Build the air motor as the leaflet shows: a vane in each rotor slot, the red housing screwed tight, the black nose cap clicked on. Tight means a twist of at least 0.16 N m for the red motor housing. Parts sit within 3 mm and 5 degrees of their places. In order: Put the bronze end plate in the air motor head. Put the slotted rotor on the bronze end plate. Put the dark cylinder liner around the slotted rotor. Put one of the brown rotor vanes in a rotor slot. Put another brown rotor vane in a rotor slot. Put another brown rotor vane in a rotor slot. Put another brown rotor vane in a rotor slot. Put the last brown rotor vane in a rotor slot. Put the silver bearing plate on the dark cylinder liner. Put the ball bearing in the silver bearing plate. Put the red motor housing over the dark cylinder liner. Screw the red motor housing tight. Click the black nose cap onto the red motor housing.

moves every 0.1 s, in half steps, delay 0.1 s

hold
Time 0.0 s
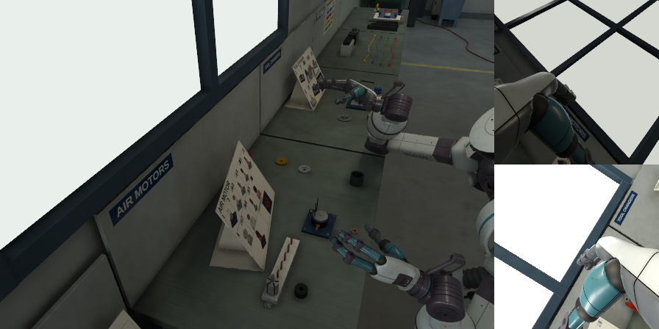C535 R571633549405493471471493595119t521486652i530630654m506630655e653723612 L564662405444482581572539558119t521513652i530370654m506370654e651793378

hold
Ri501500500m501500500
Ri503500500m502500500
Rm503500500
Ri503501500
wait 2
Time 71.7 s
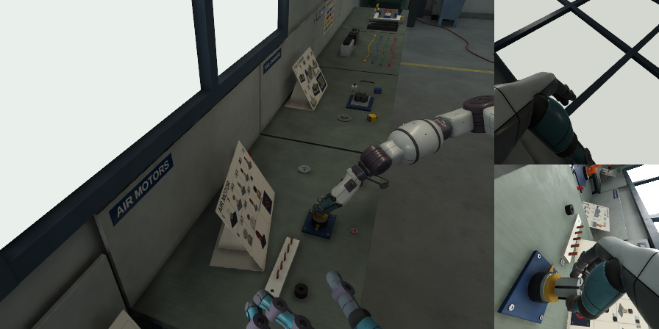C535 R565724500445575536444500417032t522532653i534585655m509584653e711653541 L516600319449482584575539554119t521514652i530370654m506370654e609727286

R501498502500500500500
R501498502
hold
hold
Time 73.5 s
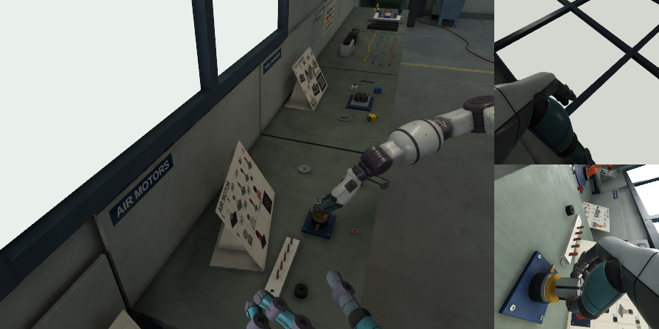C535 R566724499445575536445499417032t522532653i533585655m509584654e711653541 L516600319449482584575539554119t521514652i530370654m506370654e609727286

R497500505
hold
R497500503
hold
R498500501
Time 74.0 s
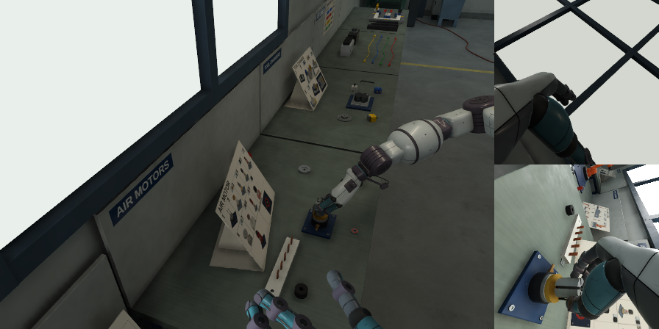C535 R565724499445575536445500417032t522531653i533584654m509584654e711653541 L516600319449482584575539554119t521514652i530370654m506370654e609727286

R501500502
R501500504
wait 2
R501494504
R501490504
R499490502
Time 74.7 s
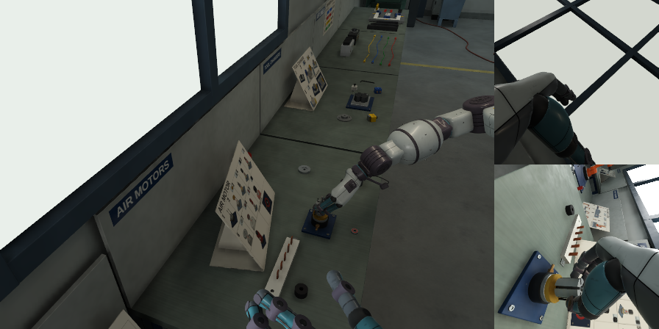C535 R566724499445575536445500417032t522532653i533584654m509584654e711653541 L516600319449482584575539554119t521514652i530370654m506370654e609727286

R499492502
hold
hold
R501496504
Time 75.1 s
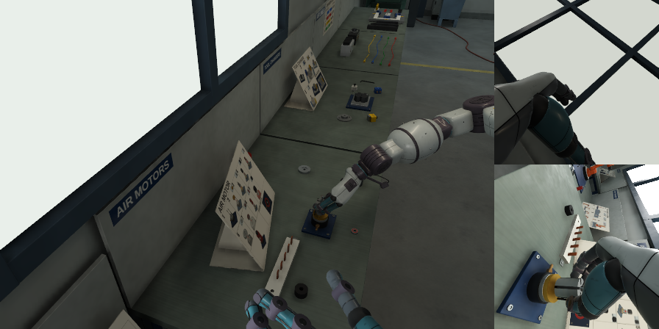C535 R565723499445575536445500417032t522532653i533585654m509584654e711653541 L516600319449482584575539554119t521513652i530370654m506370654e609727286

R506496505498504501500
R509496503499506502500
R507498504499506502500
R504500505
R502502506
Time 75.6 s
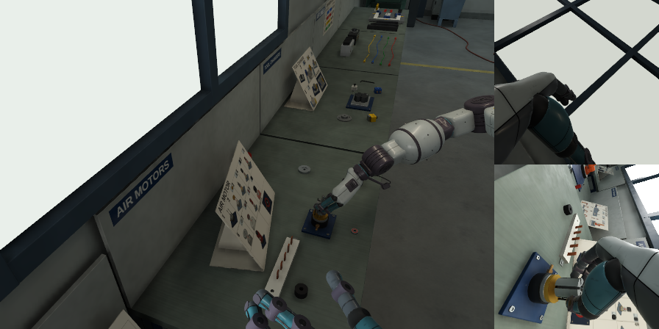C535 R567723499445575537442498418032t522532653i533585654m509584654e712653541 L516600319449482584575539554119t521514652i530370654m506370654e609727286

R502504506
R500504506
R500504506
R500506506t501523494
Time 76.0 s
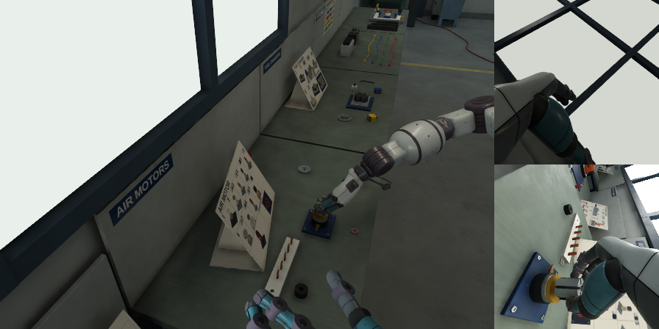C535 R567724499445575537443498418032t522532653i533585654m509584654e712653541 L516600319449482584575539554119t521514652i530370654m506370654e609727286

R500506506
R501498502500500500500
R501498504
R499498504
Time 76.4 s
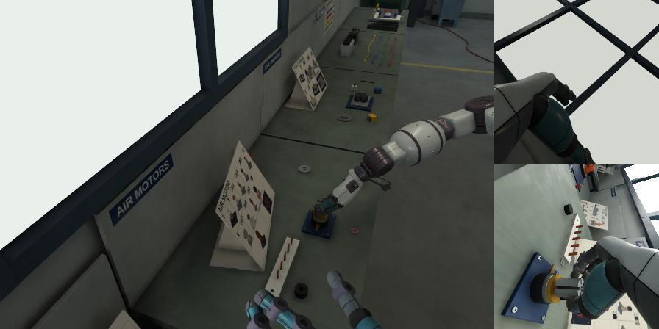C535 R567724499445575537443498418032t521531653i533584654m508584654e713653541 L516600319449482584575539554119t521513652i530370654m506370654e609727286

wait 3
R499498504500502500500
hold
R497500505
hold
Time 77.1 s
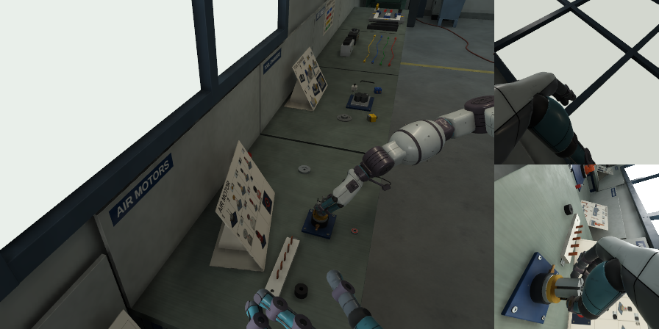C535 R567724499445575537443498418032t521531653i533584654m509584654e712654541 L516600319449482584575539554119t521513652i530370654m506370654e609727286

R499500502
R501500502
R503500503
R502500506
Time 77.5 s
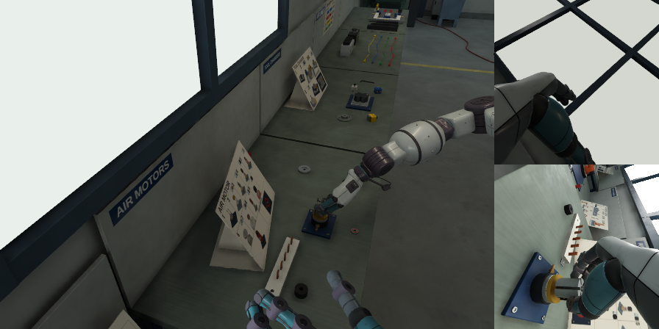C535 R567724499445575537443498418032t521531653i533584654m508584654e713654541 L516600319449482584575539554119t521514652i530370654m506370654e609727286

R502500506
R502498508
R500500508
R498500509
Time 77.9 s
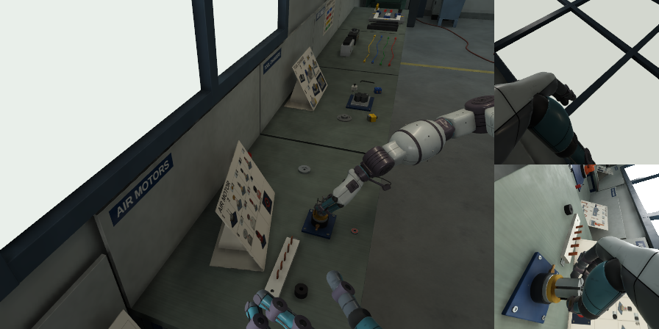C535 R567724499445575537443498418032t521532653i533584654m509585654e713653541 L516600319449482584575539554119t521514652i530370654m506370654e609727286

R496500507
hold
R495500506
hold
R497500503t504523494
R499500504
